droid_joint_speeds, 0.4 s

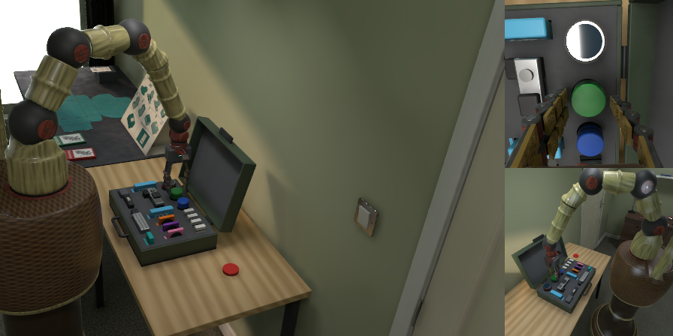R joints -19 35 45 73 0 27 -65, 587 188 123, 0 0 -100, 99 -11 0, 60. Torso joints 440. Base. Camera -272 -1371 1209, 54 69 -48, 82 -57 10

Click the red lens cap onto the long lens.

[0.27, -0.17, 0.09, 0.19, 0.00, -0.11, -0.27, 0.43, 0.000, 0.000, 0.000, 0.000]
